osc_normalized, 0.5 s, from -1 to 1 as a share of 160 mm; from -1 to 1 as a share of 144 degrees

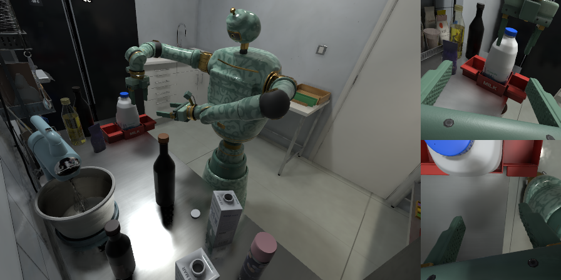R 476 -302 232, 1 -1 -100, -97 -26 -1, 70. L 456 -89 264, 37 -91 -17, -92 -38 1, 96. Base. Camera 908 593 655, -63 -55 -56, -71 70 11

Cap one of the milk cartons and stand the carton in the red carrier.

[-0.196, 0.453, -0.310, -0.001, 0.000, 0.259, -0.27, 0.001, 0.001, 0.002, 0.000, 0.000, 0.000, -0.74, 0.000, 0.000, 0.000]
